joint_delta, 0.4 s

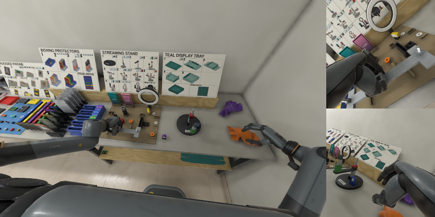R joints -11 14 41 113 84 -83 -43, 430 -404 183, 32 49 -81, 82 28 49, 36, tips 17 20 124, 26 73 125, 6 73 125, -15 73 121. L joints 12 90 -62 121 3 -32 89, 447 330 86, 0 0 -100, -100 2 0, 20, tips 16 -29 123, 25 -65 125, 6 -65 124, -13 -40 61. Torso joints 759. Head 6 50. Camera 127 9 710, 64 7 -77, 10 -99 0

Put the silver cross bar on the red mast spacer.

R500500500502500500502501t500500500i500500500m500500500r500500500 L633437475599620311439485t505472489i499517494m500514494r500499497 T499
